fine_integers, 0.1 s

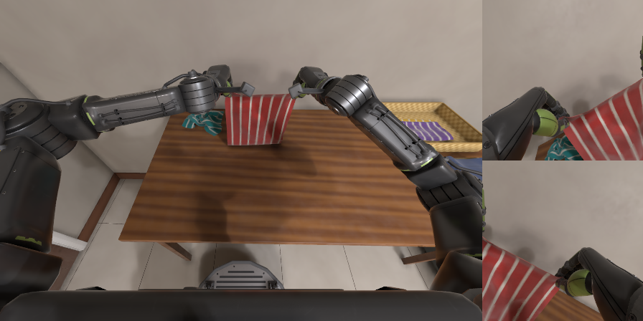R 614 -173 1044, 52 16 -84, 85 1 53, 0, tips 15 41 125, 22 51 126, 4 50 126, -12 46 122, -28 49 109. L 617 36 1048, 52 -19 -83, -84 2 -54, 0, tips 14 -41 125, 20 -52 126, 4 -48 126, -13 -47 122, -27 -49 109. Base. Head 0 52. Camera 99 -1 1353, 61 0 -79, 0 -100 0
61354,-17297,104417,19108,20135,7164,0,1465,4143,12477,2234,5101,12581,377,5003,12584,-1204,4645,12184,-2794,4863,10941,61678,3636,104816,-18851,20357,-7476,0,1360,-4091,12455,2037,-5176,12604,400,-4764,12570,-1282,-4681,12202,-2741,-4886,10930,0,0,0,0,9060

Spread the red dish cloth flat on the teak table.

59158,-17249,102588,19127,20172,7138,0,1662,5945,11756,2009,3909,12082,399,4420,12262,-1202,4640,12185,-2783,4945,10940,59483,3583,102898,-18854,20387,-7428,0,1659,-6037,11665,1959,-3915,12113,450,-4226,12218,-1282,-4676,12202,-2710,-4922,10921,1,13,0,19,9049
